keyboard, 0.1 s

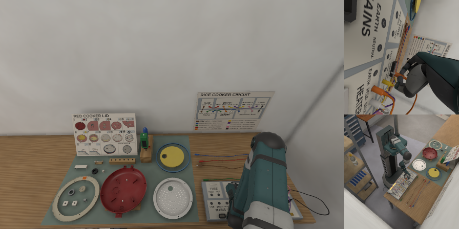R 371 886 378, 77 53 36, -42 0 91, 0, tips 17 34 107, 19 54 109, 7 45 63. Base. Camera 959, 0 66 75, 100 0 0

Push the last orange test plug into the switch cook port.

> a1 f3 w1 l1 x1
